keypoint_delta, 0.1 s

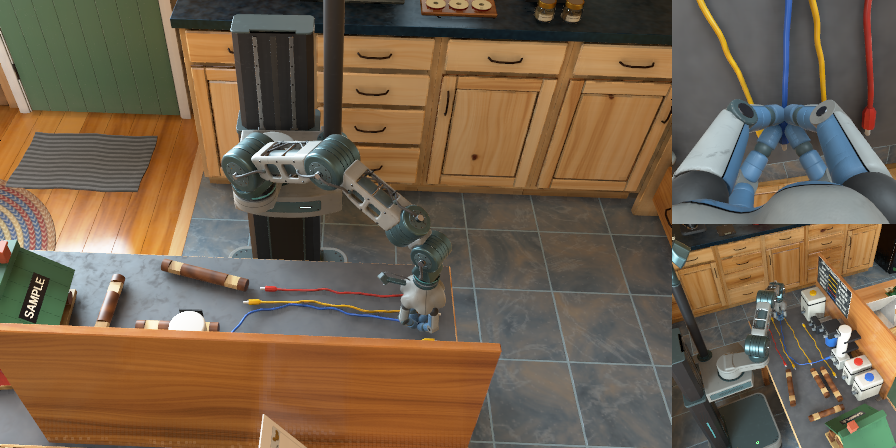R 219 1362 956, -1 100 0, 87 1 50, 7, tips 0 -11 158, 11 0 158, 0 15 155, -16 0 155. Base. Camera 1401, 1 73 68, 100 -1 0

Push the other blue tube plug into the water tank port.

R500493500506500503494500496t500532477i457500462m500465472r536500472 B500500500
